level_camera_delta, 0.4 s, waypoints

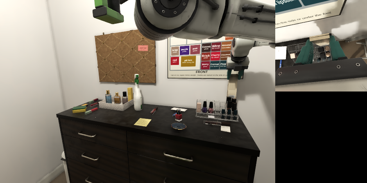R 561 118 816, 24 83 51, 90 0 -43, 42. Base. Camera 361, -1 22 98, 100 5 0

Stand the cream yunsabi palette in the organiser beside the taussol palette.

R501545501500500499493 B500500500
